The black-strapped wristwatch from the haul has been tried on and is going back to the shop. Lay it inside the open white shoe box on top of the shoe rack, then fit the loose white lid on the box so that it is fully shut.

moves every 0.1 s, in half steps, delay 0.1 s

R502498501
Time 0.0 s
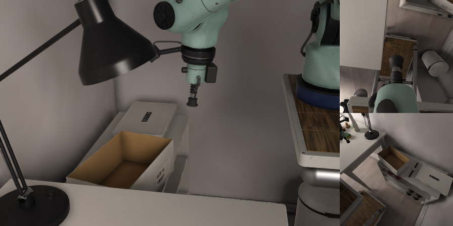C523 R508580447490600502478496597040e570490386

Re497474518
Re492434546
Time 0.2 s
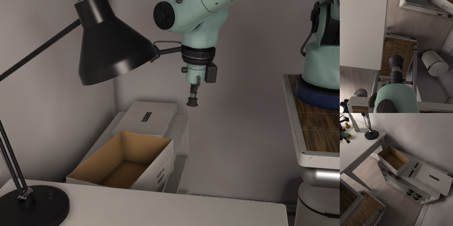C523 R508580447490600502478496597040e570490386

Re488416563
R502498501e485420568
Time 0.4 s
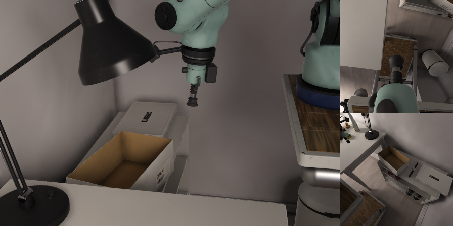C523 R508580447491600502478496597040e569483391

Re486428570
Re484436569
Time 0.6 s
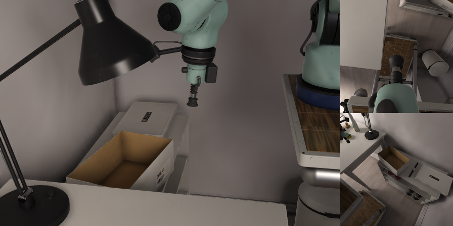C523 R508580447491600502478496597040e567474399

Re483446567
Re484454562
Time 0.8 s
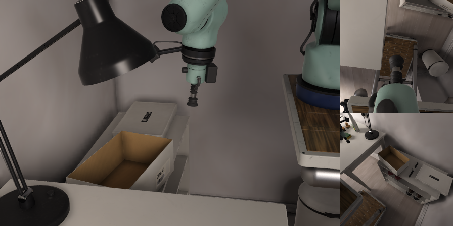C523 R508580447491600502477496597040e565463410

Re485460560
Re486466556
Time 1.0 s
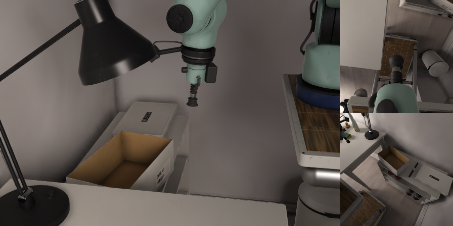C523 R508580447490600502477496597040e564461414

Re489476544
hold
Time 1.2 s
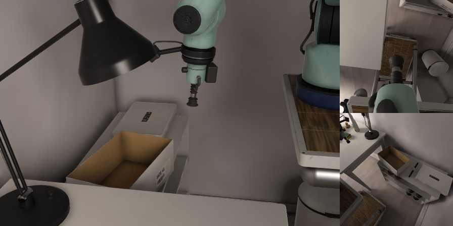C523 R508580447490600502477496597040e562456422

hold
R498500501
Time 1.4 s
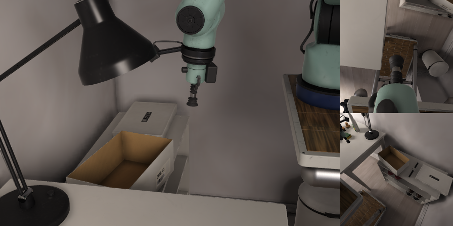C523 R508580447490600502478496597040e562456423

R484504509499498504500
R466510520499498511500
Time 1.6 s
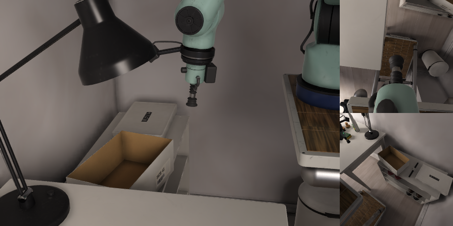C523 R506581448489599502477496597040e560456423

R443518534498496517500
R425524545498494521500
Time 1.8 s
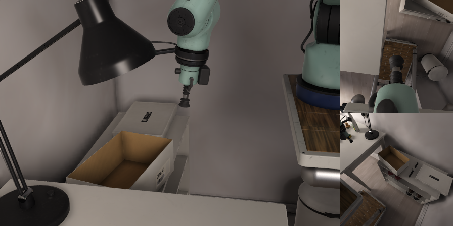C523 R502582450485599502476495597040e558457424

R420526555499494525500
R421526559501494525500
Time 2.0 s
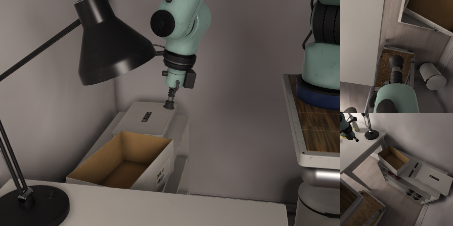C523 R493585456476597500475493596040e549458430

R428522557504496522500
R439520556505496519500
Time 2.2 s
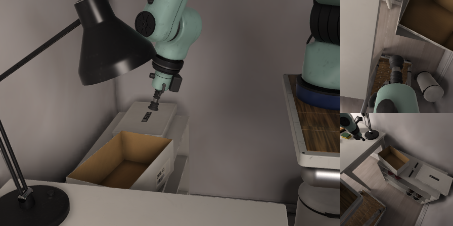C523 R482589464466594501473489596040e536459445

R442520561505496519500
R441520572508496521500e445518641
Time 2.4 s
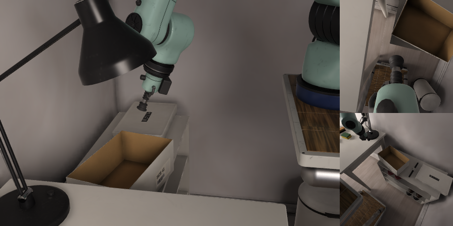C523 R476592471459591503473485595040e529461460

R444520582512498520500e454528620
R451526586514498515500e460536596
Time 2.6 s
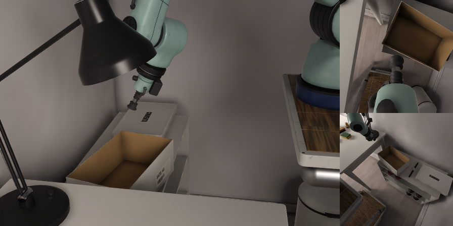C523 R471594477454589506473480594040e526462467

R459530592515498510500e462540575
R468534596515498508500e466540559
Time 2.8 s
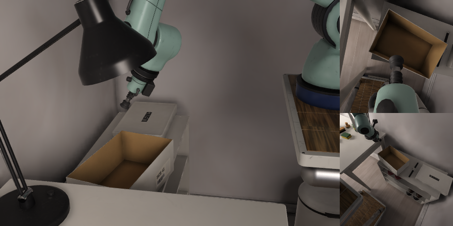C523 R466597488450586511473473592040e522466477

R476536596516498506500e469542552
R485538595517498502500
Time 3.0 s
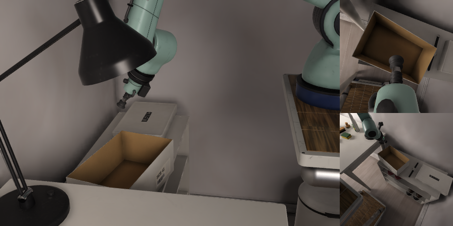C523 R462601499448584515473467591040e518471484

R489540596515500500500
R493540597515500500500
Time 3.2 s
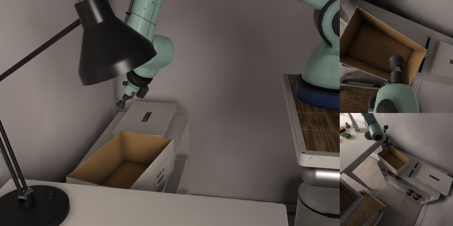C523 R460606509448583520472462588040e515475490

R499542596514498498500
R501544595514498496500
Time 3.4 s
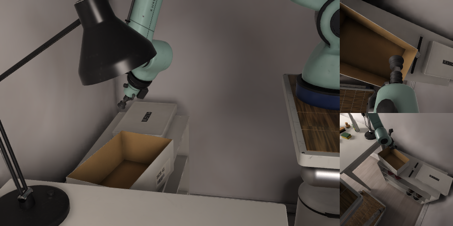C523 R460611520448582524472457586040e512480496

R505544594512498497500
R509546593510498497500e488550553
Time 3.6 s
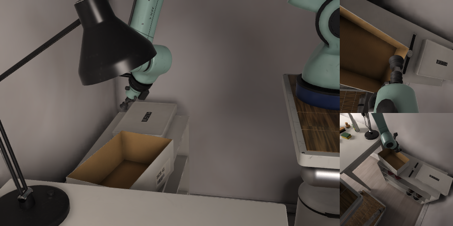C523 R460616531449582527470454583040e510486501

R511548594510498497500
R515550591508498498500
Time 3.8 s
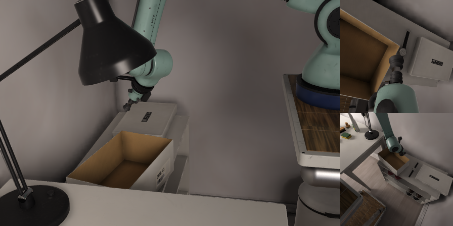C523 R461622542450581530469451582040e509491507

R514554588505498495500
R510562580501496487500
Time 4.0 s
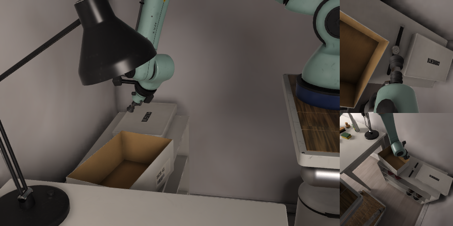C523 R463628552451581532468450580040e509497515

R503572565495496481500
R497578551487496475500
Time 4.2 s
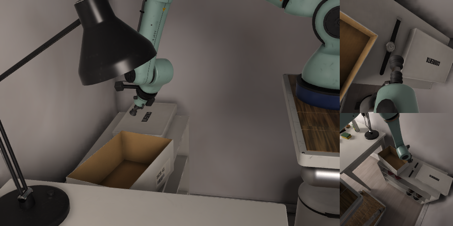C523 R463636561456584530463452580040e508505520

R493580535483496469500
R491576529483498469500
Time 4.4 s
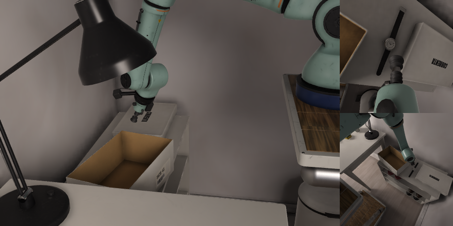C523 R463648567467592522456464582040e504519521

R491564521485498475500
R494546516488498480500
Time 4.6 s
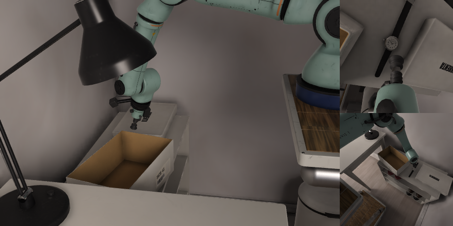C523 R462654569475595518453472584040e502524520

R499528511492498488500
R499510502
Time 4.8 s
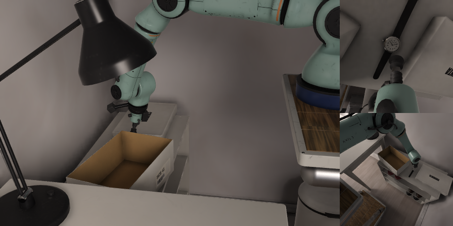C523 R461658571481597514451479584040e501532520

hold
hold
